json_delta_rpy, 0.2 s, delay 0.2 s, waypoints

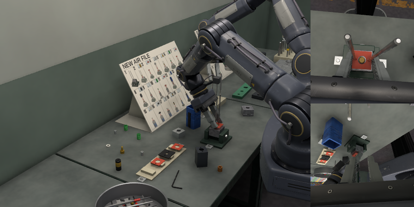R 428 -300 185, -30 55 -78, -88 -48 0, 21. L 364 -118 78, -57 11 -81, 19 98 0, 37. Base. Camera 77 1126 721, 36 -84 -41, -92 -39 -2

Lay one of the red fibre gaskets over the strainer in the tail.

{"right": {"position": {"x": 0.0, "y": 0.8, "z": -0.4}}, "left": {"position": {"x": -0.2, "y": -0.2, "z": -3.3}, "rotation": {"roll": 0.0, "pitch": -0.2, "yaw": 0.5}, "grip": 0.43}, "base": {"forward": 0.4, "left": -0.3, "turn_left": 0.0}}
